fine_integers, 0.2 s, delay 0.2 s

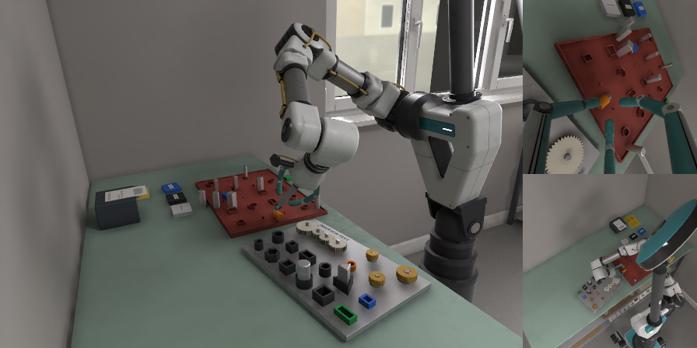R 508 -85 916, 12 -70 -71, -80 -49 35, 35, tips 0 -24 199, 20 12 199, -21 11 200. Base. Camera 806 703 1301, -28 -90 -34, -95 31 -5
50752,-8484,91604,22026,-10423,5737,3456,0,-2402,19921,2033,1166,19935,-2064,1139,19978,0,0,0

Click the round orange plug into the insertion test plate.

50849,-9559,90308,22088,-10333,5765,3450,0,-2407,19918,2040,1181,19933,-2074,1142,19973,-2,13,1
